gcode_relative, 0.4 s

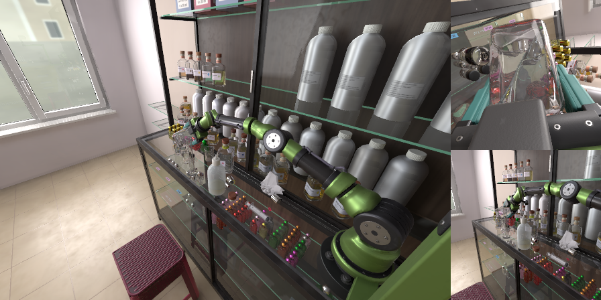R 778 1 148, 77 6 -64, 64 -8 76, 82. Camera 46 439 569, 62 -58 -52, -68 -73 0

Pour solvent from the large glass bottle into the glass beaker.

G91 G1 X0.7 Y2.2 Z-4.9 A4.9 B-4.5 C-0.1 S72.3
